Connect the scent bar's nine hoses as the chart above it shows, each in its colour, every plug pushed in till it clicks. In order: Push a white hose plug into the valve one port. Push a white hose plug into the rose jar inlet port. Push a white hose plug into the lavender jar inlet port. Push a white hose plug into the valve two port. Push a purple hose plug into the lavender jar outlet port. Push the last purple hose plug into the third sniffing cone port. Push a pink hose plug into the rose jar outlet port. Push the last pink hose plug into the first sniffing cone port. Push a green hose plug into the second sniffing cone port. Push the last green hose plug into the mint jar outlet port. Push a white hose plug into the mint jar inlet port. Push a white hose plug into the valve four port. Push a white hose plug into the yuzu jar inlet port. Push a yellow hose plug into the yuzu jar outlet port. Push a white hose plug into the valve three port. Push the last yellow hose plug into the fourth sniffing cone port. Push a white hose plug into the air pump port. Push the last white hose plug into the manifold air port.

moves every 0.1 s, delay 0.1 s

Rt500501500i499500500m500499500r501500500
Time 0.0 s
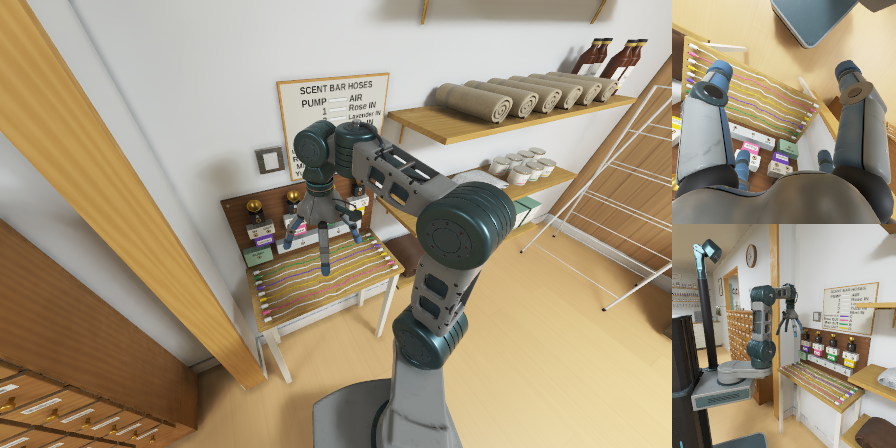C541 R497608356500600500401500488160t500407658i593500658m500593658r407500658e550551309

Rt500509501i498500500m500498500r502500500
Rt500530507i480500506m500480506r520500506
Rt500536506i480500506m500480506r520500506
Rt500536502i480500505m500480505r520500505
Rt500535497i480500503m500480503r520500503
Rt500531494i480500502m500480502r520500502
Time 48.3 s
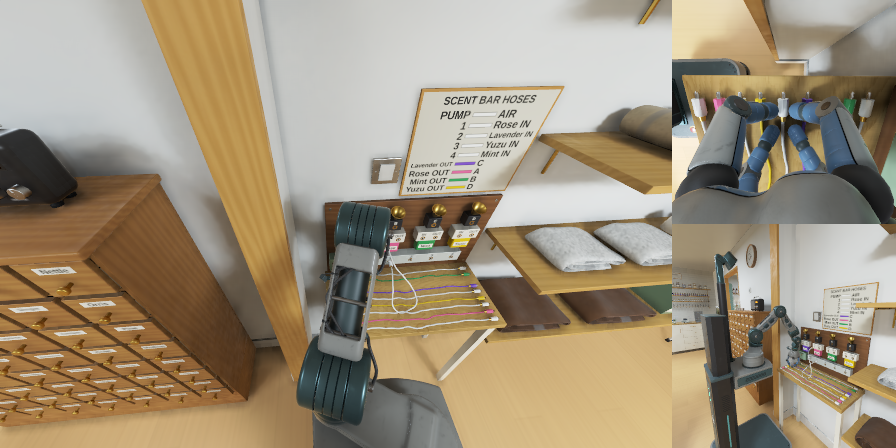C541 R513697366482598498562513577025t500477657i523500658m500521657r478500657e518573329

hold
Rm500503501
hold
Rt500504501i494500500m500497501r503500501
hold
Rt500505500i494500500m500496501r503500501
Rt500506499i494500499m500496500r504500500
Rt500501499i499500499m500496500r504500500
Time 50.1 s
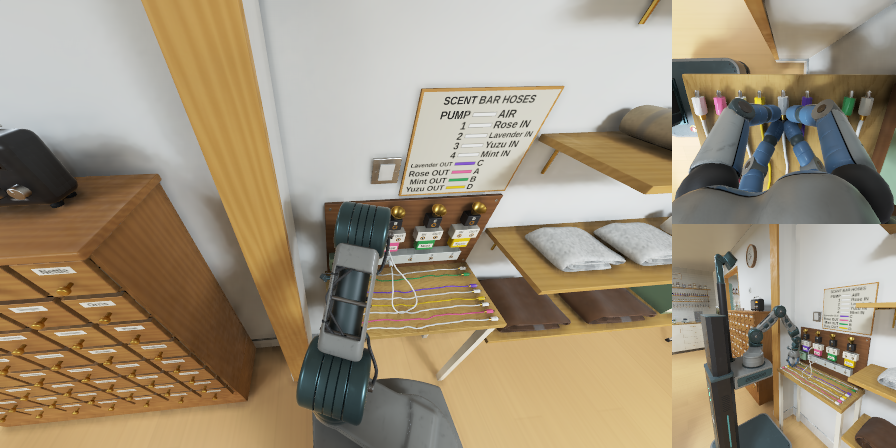C541 R513697366482598498562513577010t500482657i516500657m500512659r488500659e518572329

Rt500511495i483500491m500477486r523500486
Rt500507497i489500495m500483491r517500491
R499503499t500503499i495500498m500489495r510500495
R499500499500500501500
R500498499500500503500
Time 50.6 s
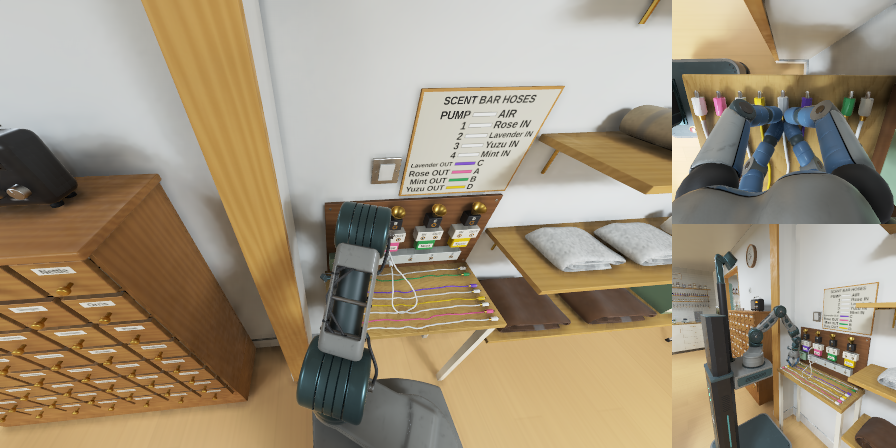C541 R513697366481598498562513577008t500484656i514500656m500511659r488500659e519572329

R502493500499500505500
R505488500499500507500i495500498m500488494r512500494
R506486501499500508500t500503499i495500497m500486493r513500493
R505487500499500508500i495500497m500486492r514500493
R504490501499500507500t500503499i494500497m500484492r515500492
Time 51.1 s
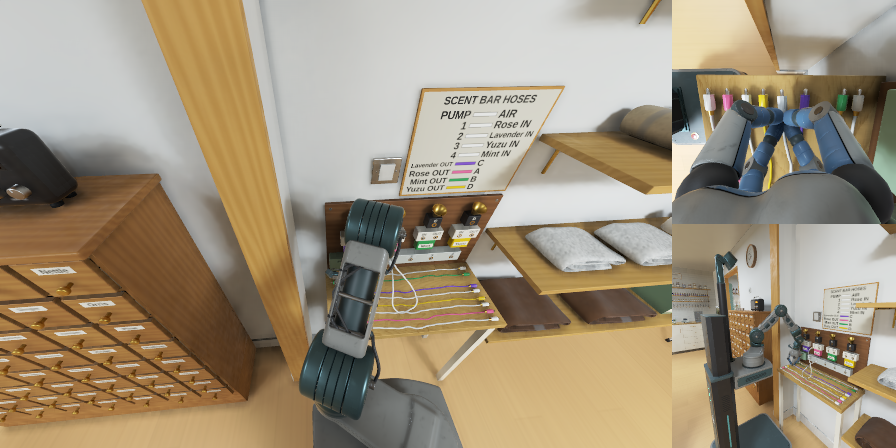C541 R514692366471596497560521577005t500487655i511500655m500511659r488500659e524571328

R503493500500500505500t500500502i501500503m500496498r503500499
R502496500500500503500
Rt500501502i500500502m500496498
Rt500504501i496500501
Rt500505500i495500500
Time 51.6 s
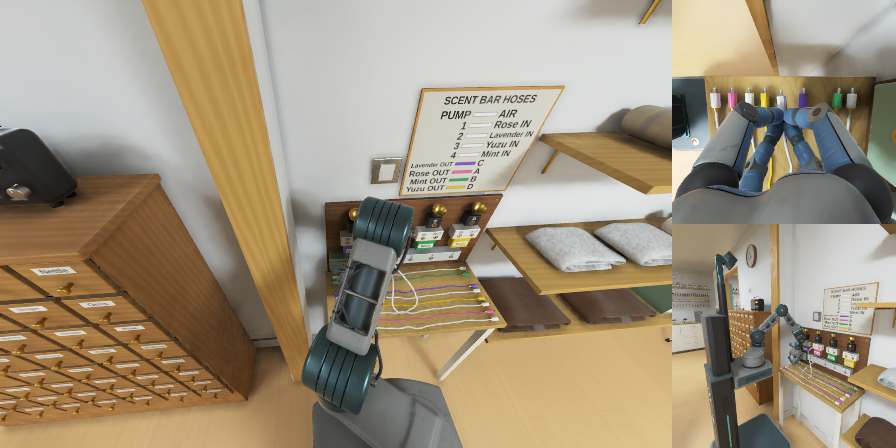C541 R515689366465594497559525577006t500487658i512500657m500512659r487500659e528570328

Rt500506499i494500499
Rt500507499i493500499
Rt500508499i492500499
Rt500509498i491500498
Rt500511494i486500492m500486493r514500493
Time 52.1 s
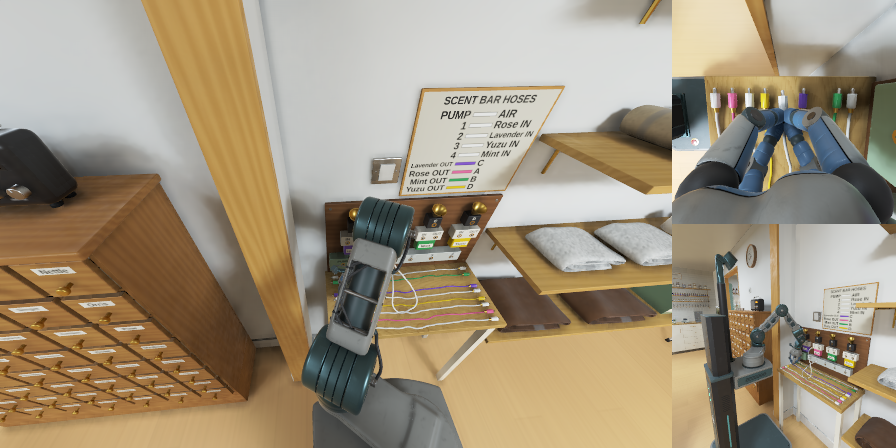C541 R515689366465594497559525577003t500490660i510500661m500512660r487500659e528570328

Rt500521487i471500481m500471483r528500483
R499500500t500529480i460500469m500460471r539500472
R499500499500500501500i460500469r539500471
Rr538500472
Rt500528481i460500469m500461470r539500471
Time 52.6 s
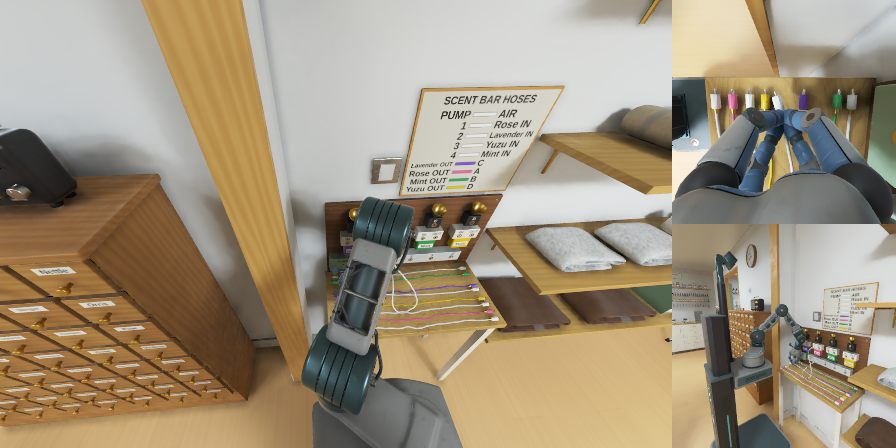C541 R515689366464593497559525577000t500492659i509500660m500510659r489500659e528570328

Rt500528480i459500467m500460469r539500469
hold
hold
Rr539500470
hold
hold
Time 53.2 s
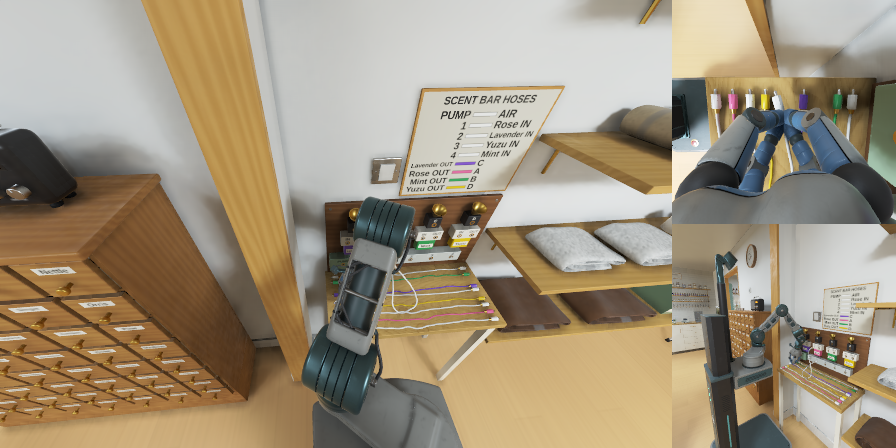C541 R515689366464593497559525577000t500492659i509500660m500510659r490500659e528570328

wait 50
R500500500500498500500t500525483i464500471m500464473r535500473
R501501500500496499500t500509491i482500485m500482486r518500486
R502502501500492498500t500490498i505500495m500504496r496500496
R502503501500489498500t500485500i514500499m500513499r488500499
R502503501500487498500t500488501i513500500m500514500r487500500
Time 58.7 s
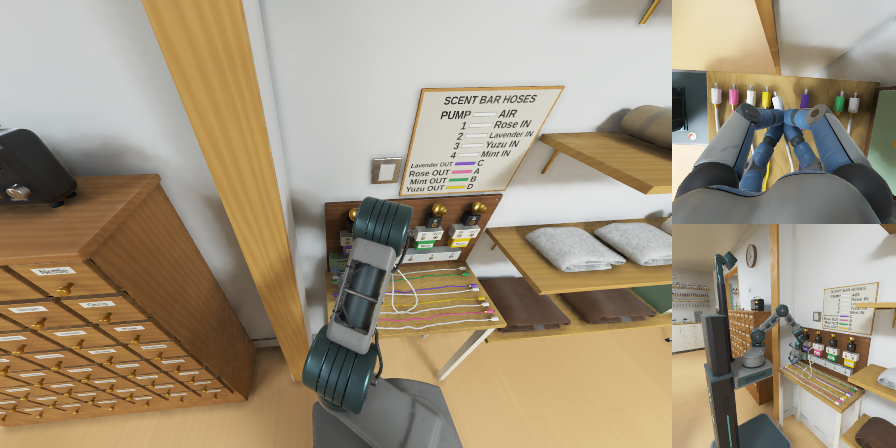C541 R515690366466594494552524582006t500487656i512500657m500512657r487500656e528571329

R502502500500488498500m500511501
R501502500500491499500m500504500r496500500
R501502500500494499500
R500501500m500499500r501500500
hold
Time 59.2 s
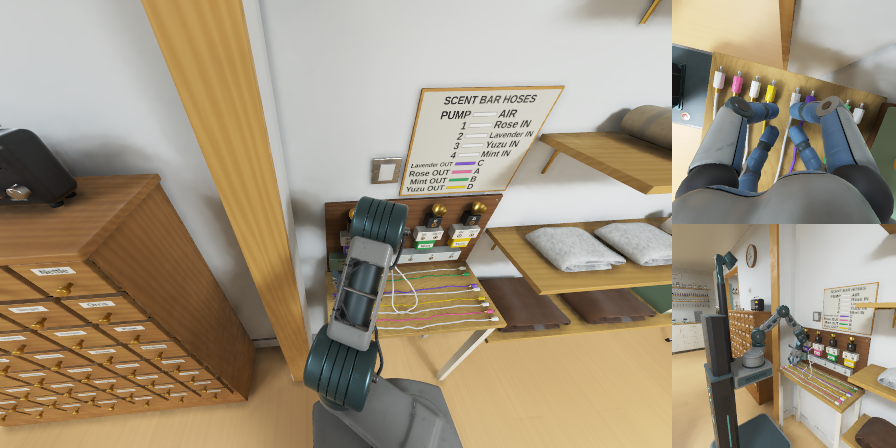C542 R516691366470595488539523589027t500477658i523500657m500524657r476500657e526572332

hold
hold
hold
R501500497501501500500
R501500492501504500500
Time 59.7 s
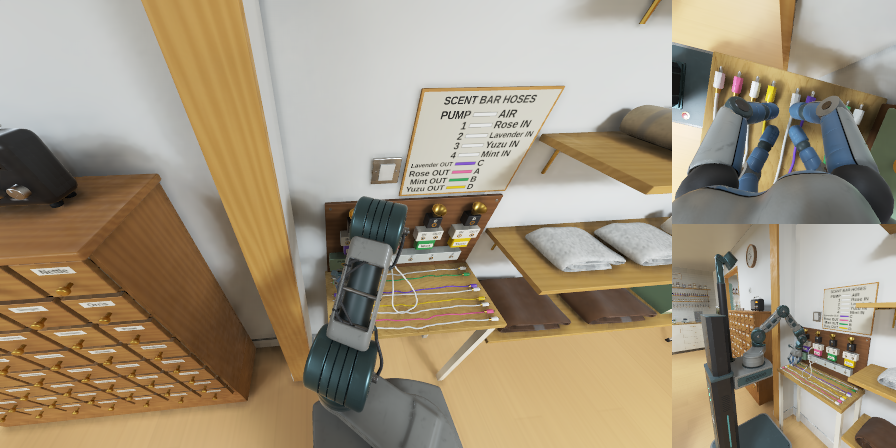C541 R516691365470595489539523589027t500477658i523500657m500523657r477500657e526572332

R501499484500508500500
R501499478500511500500
R502500476500513500500
R502500477500513501500
R501500482500510501500
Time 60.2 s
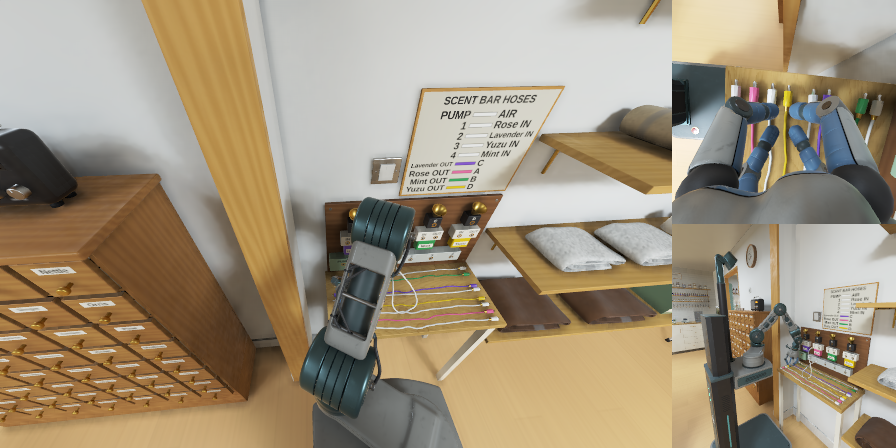C541 R517691356468595495554522581027t500477658i523500657m500523657r477500657e527568325

R501500489500506500500
R500500495
R500500498
hold
hold
hold
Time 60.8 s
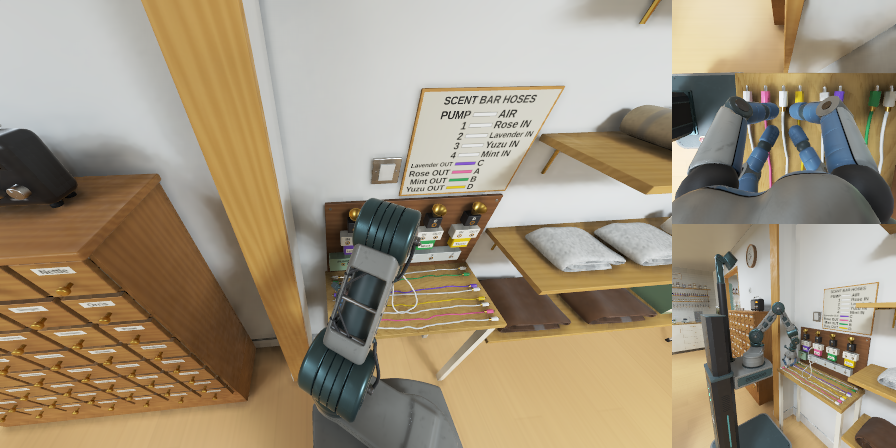C541 R517691352468595498560522577027t500477658i523500657m500523657r477500657e528566321

R500500505500499500500
R499500510500498500500
R498500519500495500500
R498500527500493500500
R498500532500491500500
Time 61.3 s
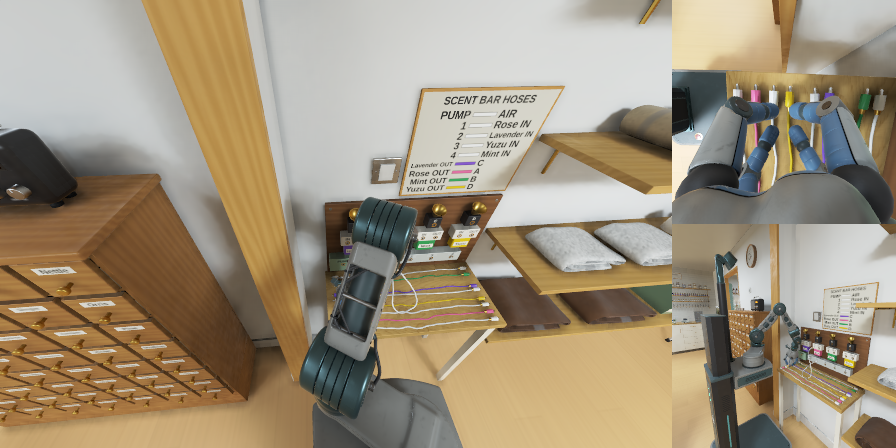C541 R516691358468595496556522580027t500477658i523500657m500523657r477500657e527568324

R497500531500491500500
R498500523500494500500
R499500514500497500500
R500500506500498500500e498506501
R500500503e498502498
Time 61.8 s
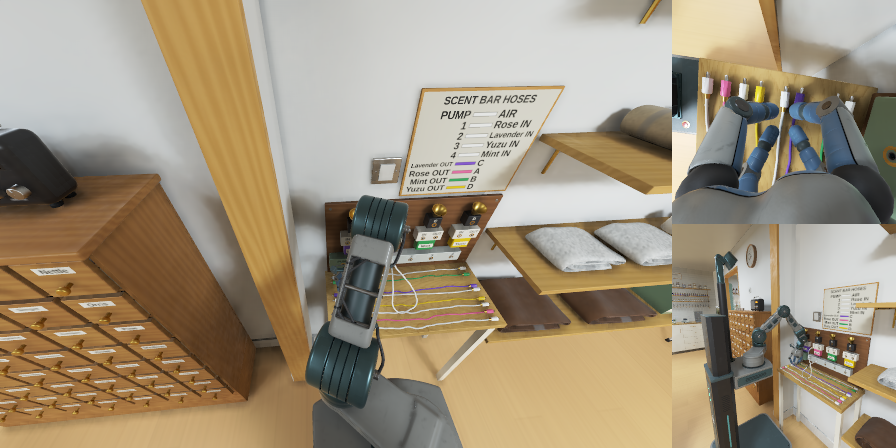C542 R515691369469595491546523585027t500477658i523500657m500523657r477500657e527572333

hold
hold
hold
hold
R499501499500501499500
R498503497501503498500
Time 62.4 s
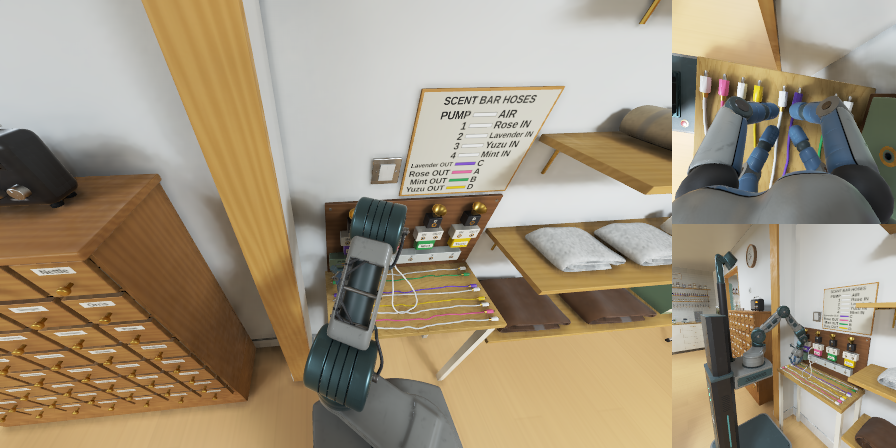C541 R515691370469595492546523586027t500477658i523500657m500523657r477500657e526573333

R497506495501505496500
R496509494501506495500
R495510495501506494500
R495510495501504494500
R497508497501502495500
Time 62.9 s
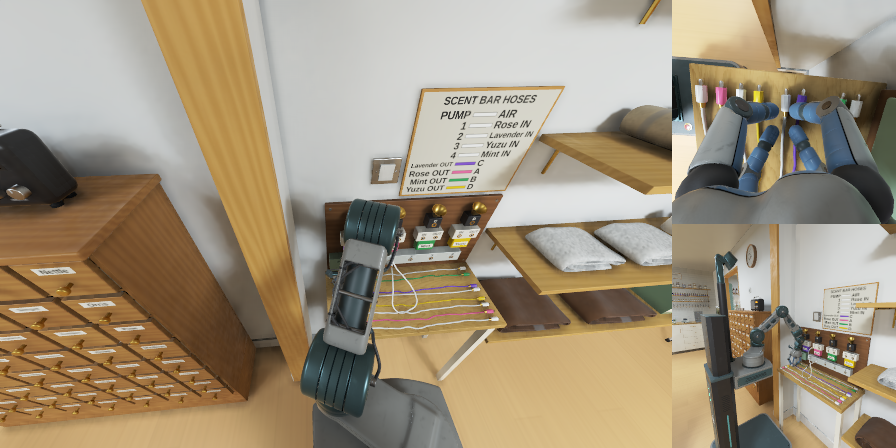C541 R514695368475597495555518582027t500477658i523500657m500523657r477500657e523573331

R498506499501501496500
R499504500
R499503499
R499503500
hold
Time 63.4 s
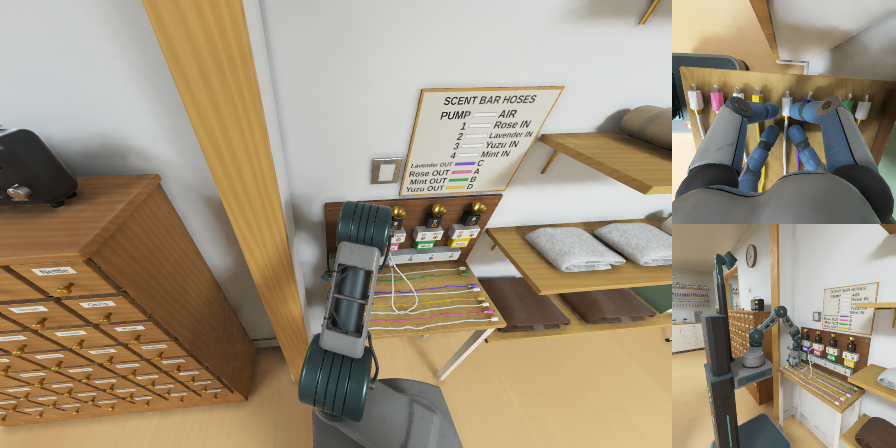C541 R513697367481598497557513581026t500477658i523500657m500522657r478500657e519573330

R499503500500500500500m500501501r499500501
hold
hold
Rr499500502
Rt500506500i495500500m500496501r503500501
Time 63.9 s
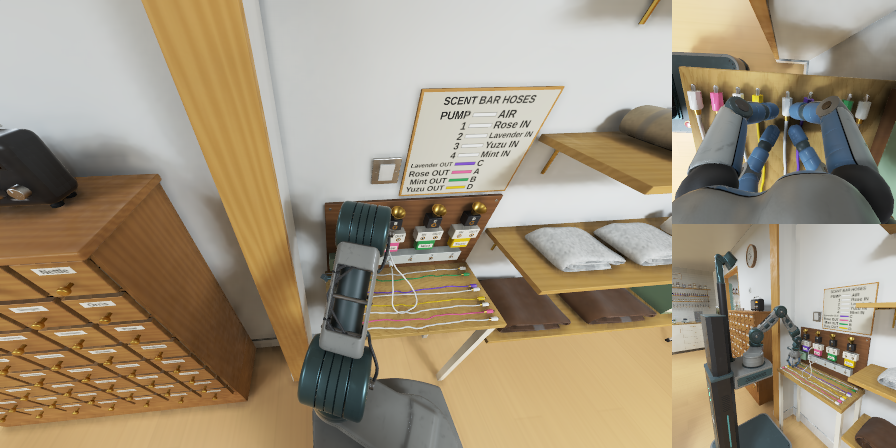C541 R513697367482598498558513581025t500477658i523500657m500522657r478500657e519573330

Rr504500501
R498503501t500506500i495500500m500495500r504500500
R498503502t500506500i495500500m500495500r504500500
R498503502t500504500i499500500m500495500r504500500
Rt500500499i501500500r504500501
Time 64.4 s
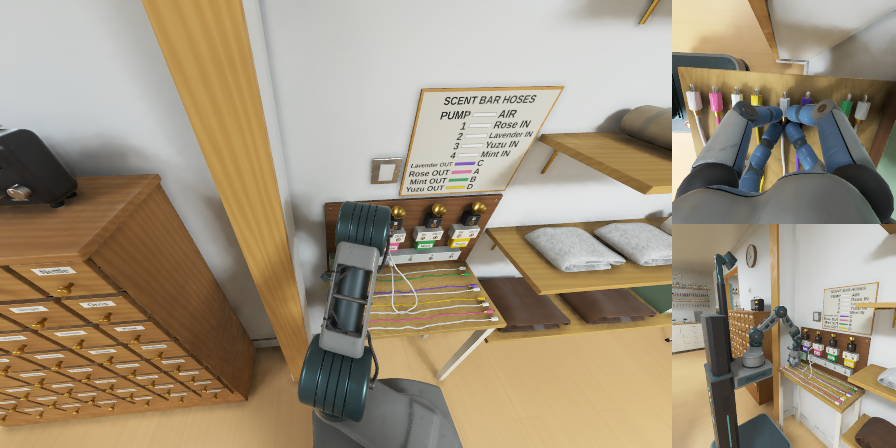C541 R513698367482598497558513581012t500485658i518500658m500515657r484500657e519573331

Rm500496500r504500500
Rm500495500r505500500
Rm500495500r505500500
Rm500494500r506500500
R499503501t500504498i494500497m500493496r507500496
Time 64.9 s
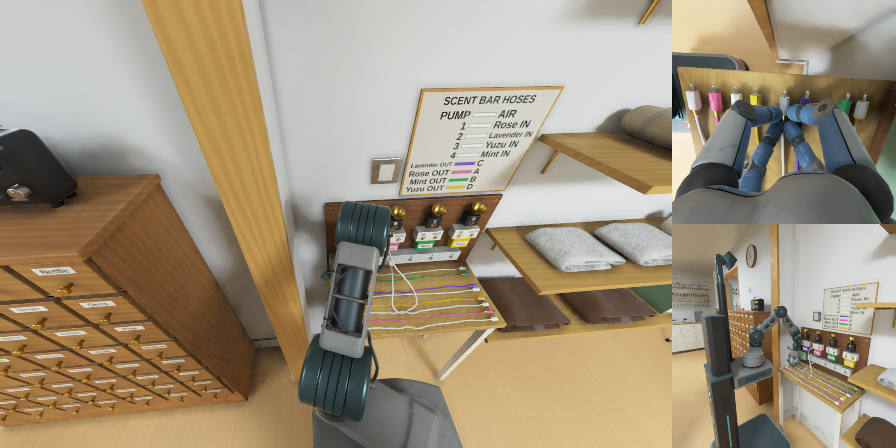C541 R513697368482598498558513581009t500484657i519500658m500513659r486500659e519573331

R499502501t500506498i490500496m500490494r510500494
R500500501500499502500
R501495500499499503500m500490495
R503490500499500506500t500505497i492500496m500488494r511500494
R506485501499500509500t500506497i491500495m500487493r513500493
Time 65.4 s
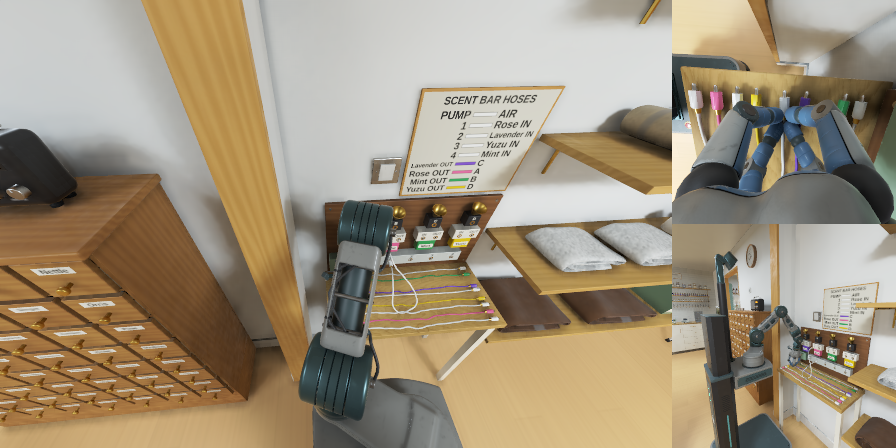C541 R513696368479598496557515581007t500486657i516500657m500512658r487500658e520573331

R507484501499500511500t500507497i489500495m500486493r514500493
R506486501499500509500t500508496i488500494m500485492r515500492
R503491501499500506500i487500494m500484491r516500491
R501496501499500503500t500509495i486500492m500482490r517500490
Rt500510495i485500492r519500490
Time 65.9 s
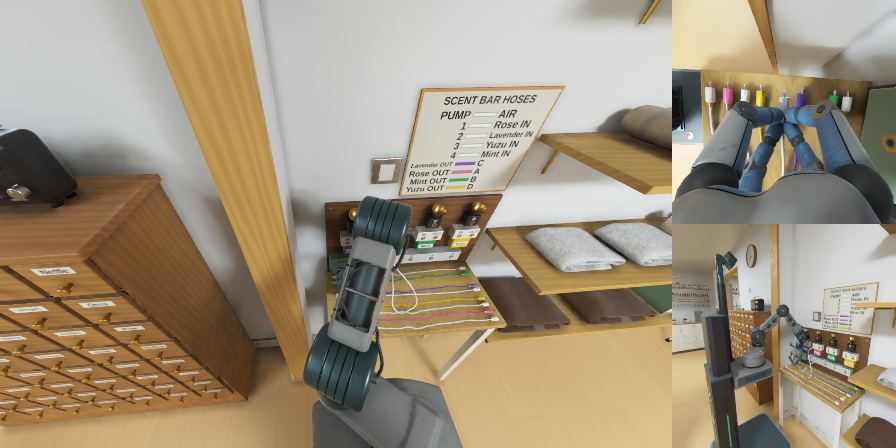C541 R515689368465594495554524581006t500486657i516500657m500512658r487500658e528571330

Rm500481489r519500489
hold
Rt500511494i482500490m500479488r521500488
R500495499500501501500t500513493i480500489m500477486r523500486
R499488497500502502500i479500488m500476485r524500485
R499477495499504504500
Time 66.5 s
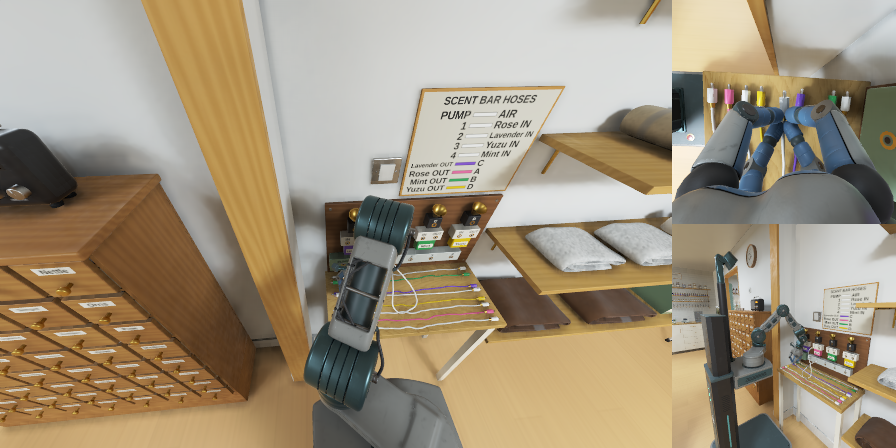C542 R515688368464593495555525580006t500486657i516500657m500511658r487500658e528571330

R499466493499505506500
R499455492499507507500t500515491i477500486m500474483r526500483
R498448490499508508500t500517490i475500484m500472481r528500481
R498445489499509509500i474500483m500471480r529500480
R498446490500509510500t500518489i473500482m500470479r530500479
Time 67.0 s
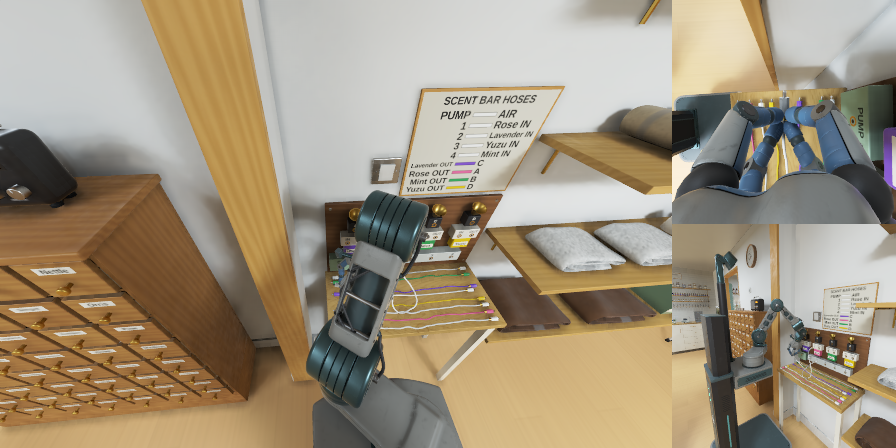C541 R514666364454589499560532573006t500486657i516500657m500511658r488500658e528561319

R499453491500510509500i472500481m500469478r531500478
R500462492500512507500t500519488i471500480r532500477
R501475494499515504500t500520488i470500480m500468477
R503486497499517502500t500521487i469500478m500467475r534500475
R504493499500518500500i468500477m500466474
